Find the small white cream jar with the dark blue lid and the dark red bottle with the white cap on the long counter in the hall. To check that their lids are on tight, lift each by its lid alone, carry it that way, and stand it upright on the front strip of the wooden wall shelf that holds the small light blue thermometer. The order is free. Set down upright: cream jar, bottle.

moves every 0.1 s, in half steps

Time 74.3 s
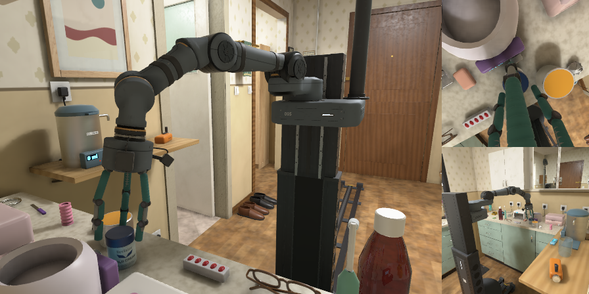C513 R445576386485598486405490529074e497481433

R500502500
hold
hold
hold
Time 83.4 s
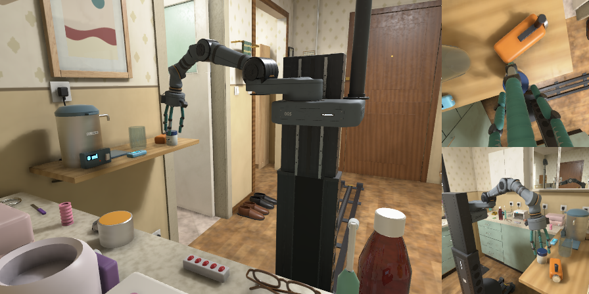C513 R433556606483598512507490599073e487464560

R501498498
R503480497
R507458492
R516438478
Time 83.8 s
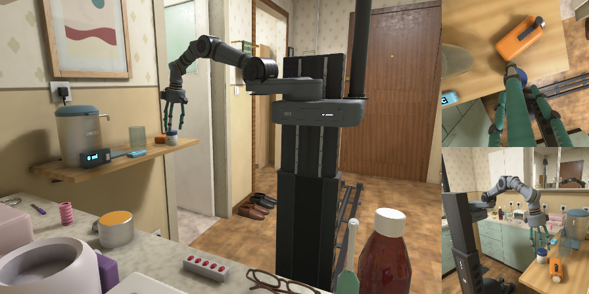C513 R434550605483598512507489599073e488460559

R523428461498498499500
R525444437500490500500
R526470416499480502500
R527484401499476502500
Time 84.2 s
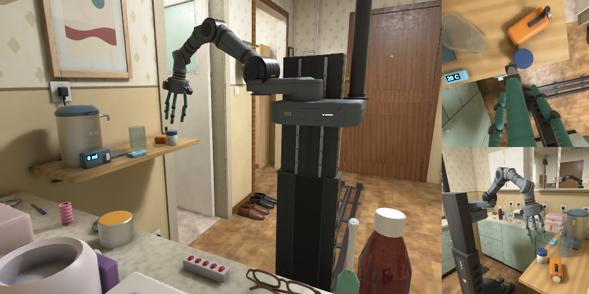C513 R440539590480597510497489599073e494446547

R529486396499476502500
R532486395500478500500
R531488396500478500497
R529488396498478499500
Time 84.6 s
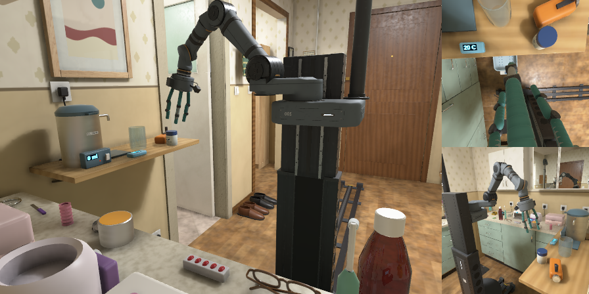C513 R447536567476597507480488597071e502436531

R529488396498478499500
R531488396499478502500
R532488395499478502500
R529486396498478499500
